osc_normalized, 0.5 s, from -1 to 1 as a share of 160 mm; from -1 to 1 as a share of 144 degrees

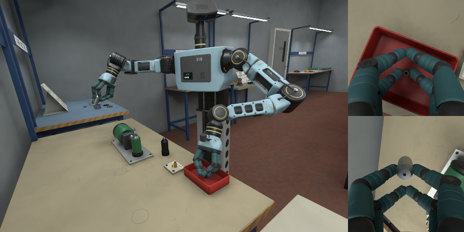R 524 -314 271, 56 -10 -82, -83 -5 -56, 17, tips 18 -18 131, 19 15 130, -19 5 127, -19 -6 127. L 484 257 33, 55 3 -84, 5 -100 0, 0, tips 19 6 130, 19 -7 130, -19 -12 131, -19 13 131. Base. Camera 948 521 399, -74 -62 -27, -63 78 -6

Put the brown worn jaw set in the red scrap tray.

[0.000, 0.000, 0.000, 0.000, 0.000, 0.000, 0.96, 0.000, 0.000, 0.000, 0.000, 0.000, 0.000, 0.000, 0.000, 0.000, 0.000, 0.000, 0.000, 0.000, 0.000, 0.000, 0.000, 0.000, 0.000, 0.68, 0.000, 0.093, 0.011, 0.000, -0.093, 0.016, 0.000, -0.069, 0.011, 0.000, 0.072, 0.011, 0.000, 0.000, 0.000]
